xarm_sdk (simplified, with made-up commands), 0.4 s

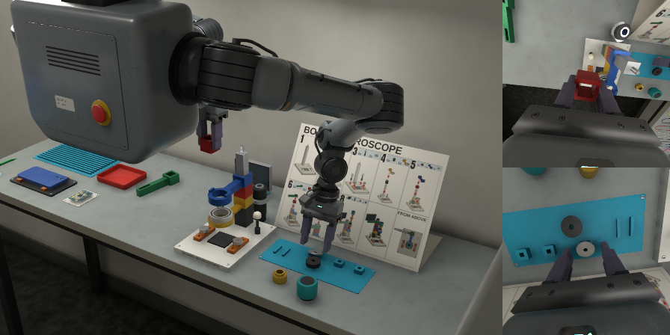R 412 -231 36, -23 5 -97, -5 100 6, 54. L 394 85 256, -1 0 -100, -6 -100 0, 39. Base. Camera -789 -844 914, 74 50 -44, 55 -83 -2
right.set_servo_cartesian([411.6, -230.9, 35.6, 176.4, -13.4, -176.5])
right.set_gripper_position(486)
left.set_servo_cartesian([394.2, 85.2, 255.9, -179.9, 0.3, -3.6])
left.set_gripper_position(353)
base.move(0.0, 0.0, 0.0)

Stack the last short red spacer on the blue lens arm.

right.set_servo_cartesian([411.7, -230.8, 35.7, 176.4, -13.4, -176.5])
left.set_servo_cartesian([426.0, 11.8, 290.6, -180.1, 0.2, -0.7])
left.set_gripper_position(266)
base.move(0.1, 0.0, 0.0)
